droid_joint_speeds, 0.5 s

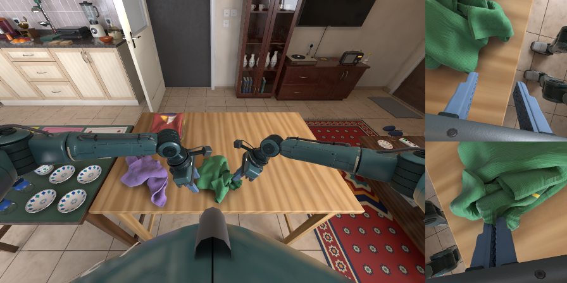R joints 65 40 -93 91 89 -50 -30, 454 -93 883, 1 47 -88, 97 -23 -11, 3. L joints 75 35 -98 108 77 -63 -16, 399 60 933, 1 -26 -97, -100 0 -1, 46. Torso joints 498. Base. Head 0 45. Camera 110 0 1428, 71 0 -71, 0 -100 0

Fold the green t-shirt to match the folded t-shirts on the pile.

[-0.09, 0.05, 0.08, -0.03, 0.15, 0.07, -0.50, 1.00, 0.02, -0.04, -0.04, -0.02, 0.00, 0.03, 0.03, 0.58, 0.000, 0.000, 0.000, 0.000, 0.00, 0.00]
